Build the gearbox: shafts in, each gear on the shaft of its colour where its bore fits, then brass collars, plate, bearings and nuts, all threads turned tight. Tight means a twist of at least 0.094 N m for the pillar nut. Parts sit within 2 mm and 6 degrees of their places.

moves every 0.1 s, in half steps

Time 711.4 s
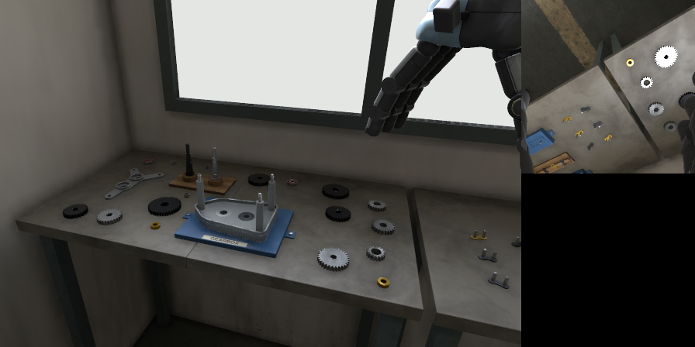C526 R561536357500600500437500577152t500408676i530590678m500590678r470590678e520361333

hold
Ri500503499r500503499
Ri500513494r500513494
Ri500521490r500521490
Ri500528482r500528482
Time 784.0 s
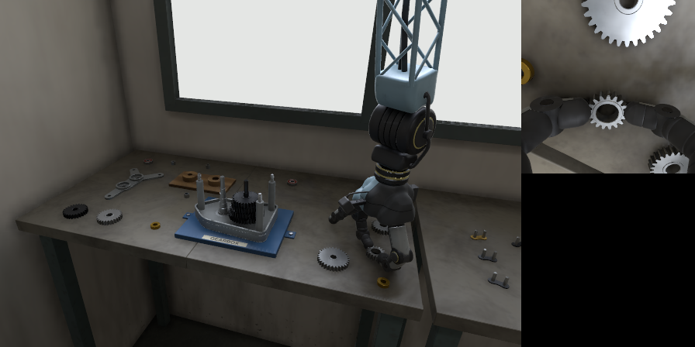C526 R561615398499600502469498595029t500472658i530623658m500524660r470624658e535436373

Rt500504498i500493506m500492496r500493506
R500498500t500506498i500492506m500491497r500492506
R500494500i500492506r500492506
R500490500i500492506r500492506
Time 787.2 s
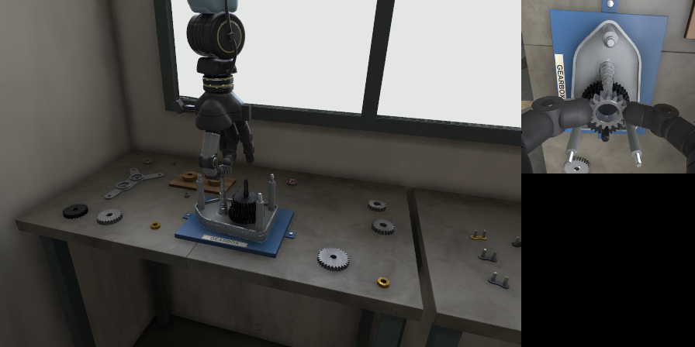C526 R480582426501600502529498596027t500473658i530599675m500524660r470598675e470399407

R496500502
R501498499501500501500
hold
hold
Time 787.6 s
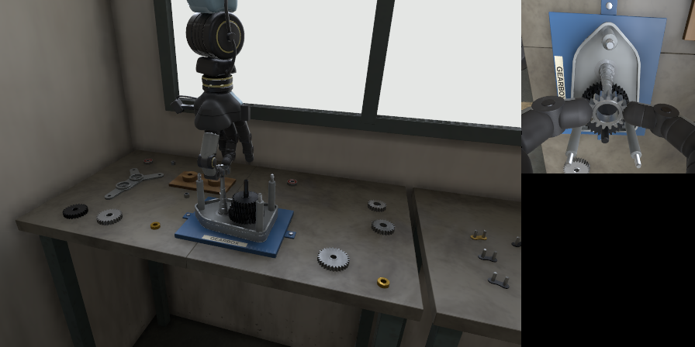C526 R480582426500600502529498596027t500473658i530599675m500524660r470598675e470399406

R500510500499510501500
R500522500496518502500
R500542500497516500500
R500558500
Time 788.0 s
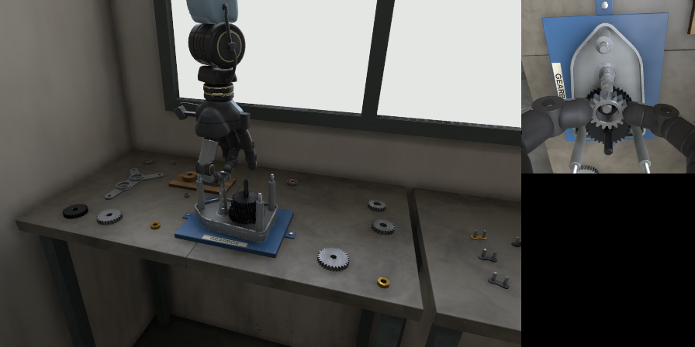C526 R480588426500600500537500593027t500473658i530599675m500524660r470598675e469403408

R499572499
R500574500
R500564500
R501550499
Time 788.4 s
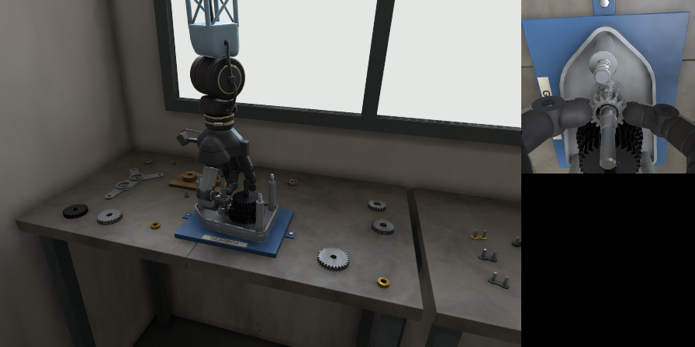C526 R480602427500600500538500593027t500473658i530599675m500524660r470598675e472417412

R500536500
R499528499
R500516500
hold
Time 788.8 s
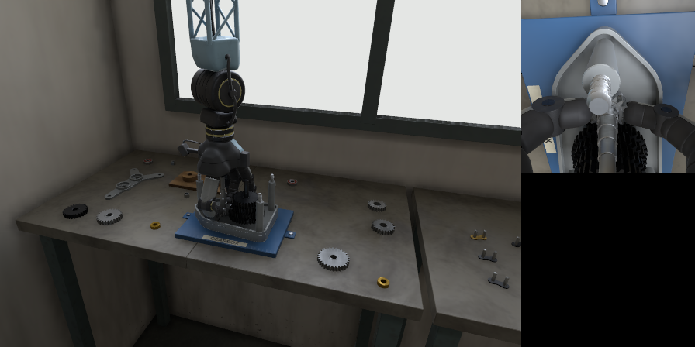C526 R480607426500600501537499593027t500473658i530599675m500524660r470598675e474423413

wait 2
Rt500504498i500499500m500493497r500499500
Rt500501499i500499500m500497499
Rt500499500i500501500m500500501r500501500
Ri500501500m500501500r500501500
Rt500499500
Rt500499500m500501499
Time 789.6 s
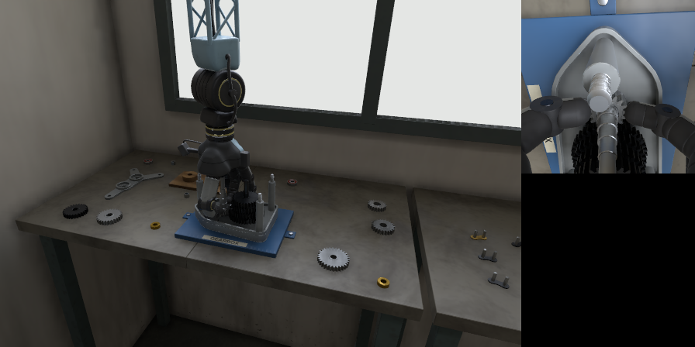C526 R480607426500600501537499593030t500472658i530599675m500525661r470598675e474422413

Rt500497500m500503500
Rt500496500m500503500
R500498500
Rt500499500i500509494r500510494
R500494500i500517489r500518489
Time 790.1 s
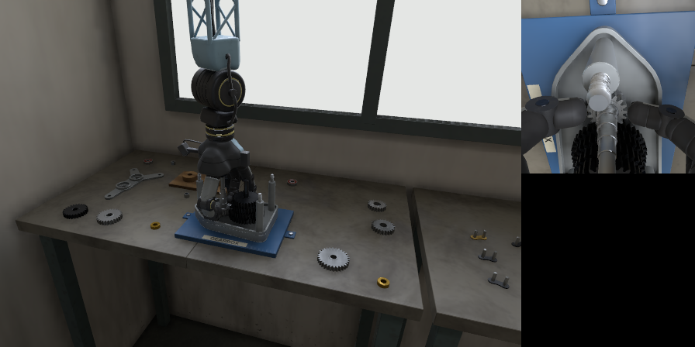C526 R480607426500600501537499593036t500469658i530600674m500528660r470599675e474422413

R500474500t500497500i500519487m500504500r500519487
R500446500500502500500t500496500i500516489m500505500r500516488
R503414500500508500500i500511491r500509492
R510398501500512500500r500510491e471404479
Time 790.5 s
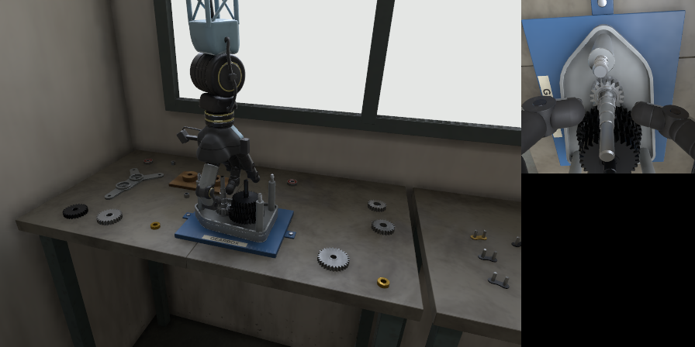C526 R480597426500600501539499592043t500466658i530621660m500532660r470616664e473413411

R531398507500514500500i500503497e473410476
R556412510500514500500i500503497r500509492e483428477
R584438515500514500500i500503497r500505496e503458481
R601464520499514501500i500503497r500505496e519486488
